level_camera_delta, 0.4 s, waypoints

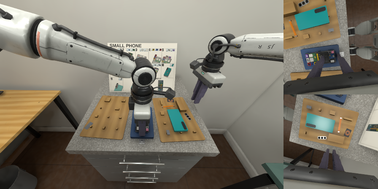R 273 350 379, 0 100 0, -14 0 99, 14. L 2 385 249, 0 100 2, -1 2 -100, 56. Base. Head 0 40. Camera 419, 0 64 77, 100 0 0

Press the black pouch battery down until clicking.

R500502502500500500500 L500510500498500500501 B500500500 E501500
